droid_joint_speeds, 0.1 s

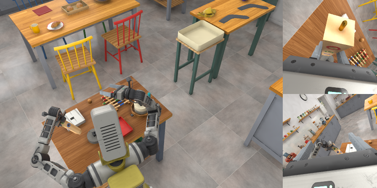R joints 76 38 -10 127 -111 85 53, 407 -142 1301, 78 62 -7, 55 -73 -39, 110. L joints 82 31 -58 83 -114 99 84, 577 164 999, 35 -8 -93, 59 -75 28, 40. Torso joints 346. Base. Camera -582 174 2349, 59 -33 -73, -51 -86 -3

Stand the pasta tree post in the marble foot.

[0.00, 0.00, 0.00, 0.00, 0.00, 0.00, 0.00, 0.00, 0.19, -0.33, -0.28, -0.45, -0.38, -0.30, -0.62, 0.73, 0.000, 0.000, 0.000, 0.00]
